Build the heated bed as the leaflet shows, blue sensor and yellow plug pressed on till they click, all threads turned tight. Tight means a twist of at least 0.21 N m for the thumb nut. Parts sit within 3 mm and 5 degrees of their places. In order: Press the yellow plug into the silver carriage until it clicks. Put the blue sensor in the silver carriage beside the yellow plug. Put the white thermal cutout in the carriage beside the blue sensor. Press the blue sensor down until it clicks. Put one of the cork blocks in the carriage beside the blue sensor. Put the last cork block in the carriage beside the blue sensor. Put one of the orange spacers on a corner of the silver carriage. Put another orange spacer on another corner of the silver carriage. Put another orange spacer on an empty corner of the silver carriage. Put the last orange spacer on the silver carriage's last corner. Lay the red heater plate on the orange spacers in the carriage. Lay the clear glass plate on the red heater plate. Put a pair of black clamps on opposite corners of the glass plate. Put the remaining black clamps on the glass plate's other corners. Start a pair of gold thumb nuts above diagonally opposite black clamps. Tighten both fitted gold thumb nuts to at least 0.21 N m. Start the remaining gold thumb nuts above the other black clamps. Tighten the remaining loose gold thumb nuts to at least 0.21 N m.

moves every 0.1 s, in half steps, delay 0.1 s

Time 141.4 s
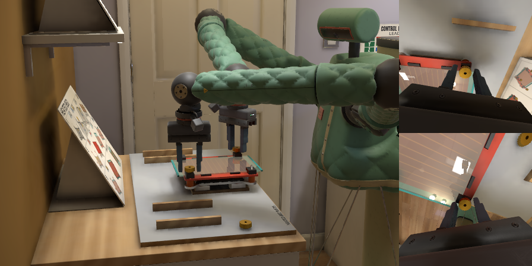C514 R525605633500600500415500553038e509517754 L490605584500600500404500474037e608539539

R503498502498388499500 L503496502500388500500e486488508
R501498503500386500500 L502496501500386500500
R501498503500386500500e476556493 L501494503500386500500e486488508
R503498502500384500500 L503496504500384500500
R503496502500388500500 L503496502500386500500
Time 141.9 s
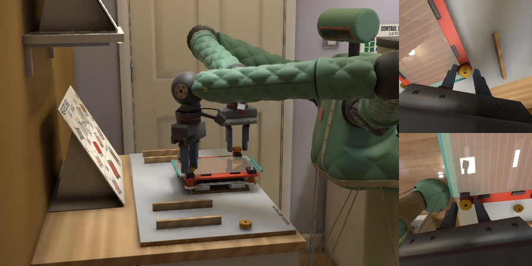C514 R525605633500600500412500453038e502530756 L490605584500600500474500403037e608535540

R502496501500386500500 L502494501500384500500e488484509
R501498503500388500500 L501496503500386500500
R501498503500386500500e485550489 L501496503500386500500
R503498502500384500500 L501494503500384500500
R503498502500384500500 L503496502500384500500e487482511
